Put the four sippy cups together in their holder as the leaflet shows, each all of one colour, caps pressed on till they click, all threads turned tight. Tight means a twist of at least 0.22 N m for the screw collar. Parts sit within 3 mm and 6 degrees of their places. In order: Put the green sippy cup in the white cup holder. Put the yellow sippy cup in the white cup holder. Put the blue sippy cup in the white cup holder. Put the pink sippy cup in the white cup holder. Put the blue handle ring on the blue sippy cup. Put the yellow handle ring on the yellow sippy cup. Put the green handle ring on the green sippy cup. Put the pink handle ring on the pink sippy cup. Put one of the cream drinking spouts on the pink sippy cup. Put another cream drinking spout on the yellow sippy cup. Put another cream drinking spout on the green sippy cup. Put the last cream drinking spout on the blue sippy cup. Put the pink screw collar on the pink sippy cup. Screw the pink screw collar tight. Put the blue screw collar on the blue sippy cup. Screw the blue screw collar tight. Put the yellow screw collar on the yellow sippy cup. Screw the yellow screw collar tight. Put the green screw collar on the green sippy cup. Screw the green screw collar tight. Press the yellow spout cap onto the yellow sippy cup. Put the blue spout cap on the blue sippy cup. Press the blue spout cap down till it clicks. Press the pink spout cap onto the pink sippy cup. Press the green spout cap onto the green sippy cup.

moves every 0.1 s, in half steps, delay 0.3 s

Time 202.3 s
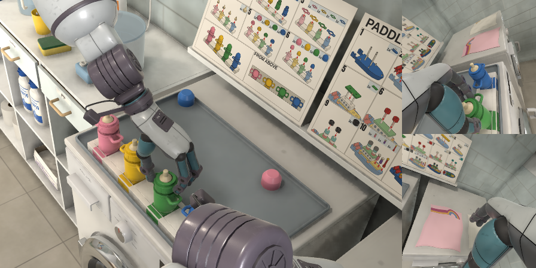C542 R537654331500600500597500526119t521486652i530630654m506630654e436622238 L491701437500600501407500537042t526474653i533411654m508413655e400584517

L499476502t500502500i500497500m500497500e487502513
L499456509500498500500t498506500i500494500m501492500e473502523
L500444533500488500500t497509500i500491500m501489500e455512540
Re498502499 L500452562500480500500t497507500i500494500m501492500e442536553
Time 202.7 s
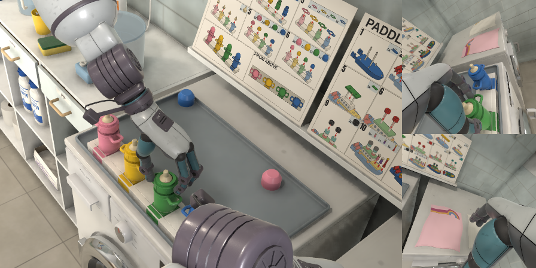C542 R537654330500600500597500525119t521486652i530630654m506630654e436622238 L491701437500600501407500538046t526476653i534409655m508410655e400584517

L499478588500472500500t497503500e433562561
L501504601500466500500e439560553
L502526606500464500500e451542537
L505526606500464500500
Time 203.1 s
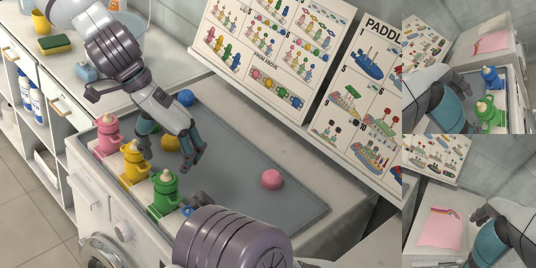C542 R537654330500600500597500526119t521486652i530630654m506630654e436622238 L491691445500600501404500529063t523484654i534401655m509400655e391588524

L502526602500464500500
L501528601500466500500
L500532598501468498500e469524518
L500544591501470498500e481520511
